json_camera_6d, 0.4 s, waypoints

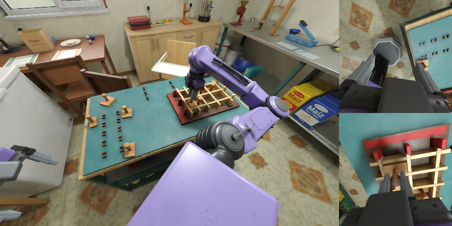R 124 -93 618, 0 62 78, -35 -73 58, 22. L -321 167 263, 0 62 78, 16 -77 61, 94. Base. Head -52 52. Camera 561, 0 -62 -78
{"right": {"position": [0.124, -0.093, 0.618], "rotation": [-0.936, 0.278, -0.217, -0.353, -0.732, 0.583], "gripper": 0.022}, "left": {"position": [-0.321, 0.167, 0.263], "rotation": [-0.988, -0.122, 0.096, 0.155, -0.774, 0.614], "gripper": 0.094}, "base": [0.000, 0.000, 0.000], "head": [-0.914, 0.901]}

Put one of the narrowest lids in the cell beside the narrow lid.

{"right": {"position": [0.122, -0.075, 0.642], "rotation": [-0.936, 0.278, -0.217, -0.353, -0.732, 0.583], "gripper": 0.001}, "left": {"position": [-0.321, 0.167, 0.263], "rotation": [-0.988, -0.122, 0.096, 0.155, -0.774, 0.614], "gripper": 0.094}, "base": [0.000, 0.000, 0.000], "head": [-0.913, 0.900]}
